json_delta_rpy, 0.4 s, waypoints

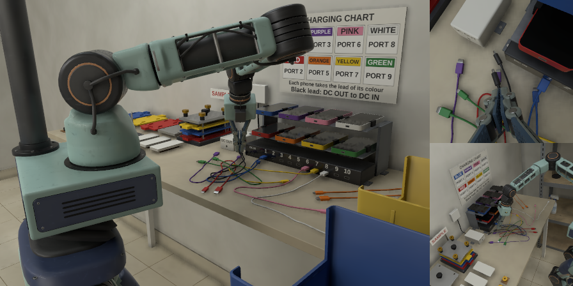R 525 290 58, 19 31 -93, 85 -52 0, 0. Base. Camera -117 -689 417, 47 84 -28, 87 -50 -3

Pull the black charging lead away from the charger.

{"arm": {"position": {"x": -66.6, "y": 54.0, "z": 14.0}, "rotation": {"roll": 2.2, "pitch": -1.7, "yaw": 24.5}}, "base": {"forward": 0.2, "left": 0.1, "turn_left": 0.0}}
